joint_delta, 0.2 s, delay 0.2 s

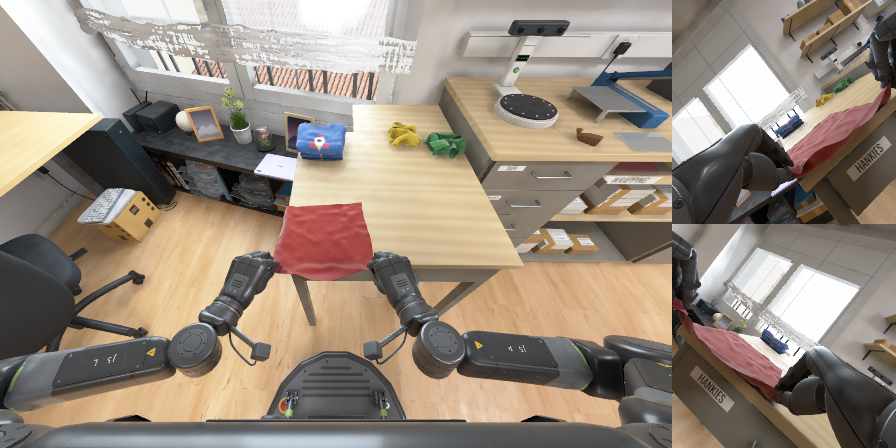R joints 30 51 -83 137 -46 -67 86, 357 -89 823, 61 20 -77, 73 24 64, 0, tips 13 41 125, 20 49 125, 4 49 125, -13 47 122, -28 48 109. L joints 24 65 -78 138 -54 -57 98, 359 152 825, 64 -21 -74, -70 23 -67, 0, tips 14 -38 126, 20 -51 126, 3 -47 126, -13 -47 121, -27 -49 110. Torso joints 252. Base. Head 0 49. Camera 105 0 1332, 60 0 -80, 0 -100 0

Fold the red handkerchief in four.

R580492527511640491453500t504519493i500490496m500495498l500500500 L578521509515614526462501t503474490i500513495m502505497r500500500l500500500 B500500500
